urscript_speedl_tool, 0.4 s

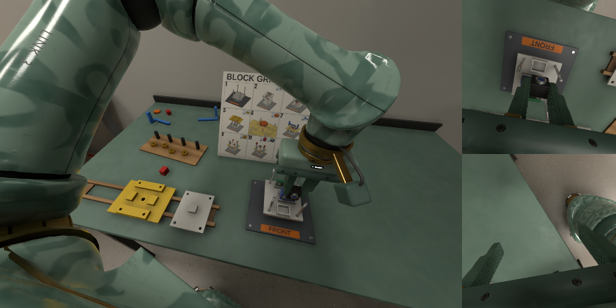R 438 247 -9, 0 100 1, -52 1 -85, 110. L 138 292 176, 0 100 0, -98 0 20, 25. Base. Head 29 46. Camera 445, 0 72 70, 100 0 0

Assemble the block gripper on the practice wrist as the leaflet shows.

speedl(in_tool([0.000, 0.000, 0.000, 0.00, 0.00, 0.00]), a=5) # right
rq_move(0) # right
speedl(in_tool([0.001, -0.003, 0.117, 0.02, 0.00, 0.02]), a=5) # left
rq_move(255) # left
set_base([0.000, 0.000, 0.000])
set_head([0.00, 0.00])
